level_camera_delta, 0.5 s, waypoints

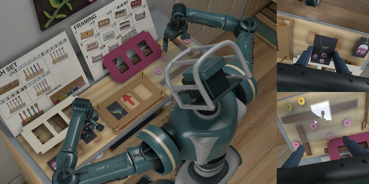R 218 1459 1252, 0 100 0, -74 0 -67, 107. L -173 1489 781, -1 100 0, -74 0 -67, 57. Base. Camera 1588, 3 83 55, 100 -3 0

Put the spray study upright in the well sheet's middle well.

R500500500 L584500594500500500488 B500500500
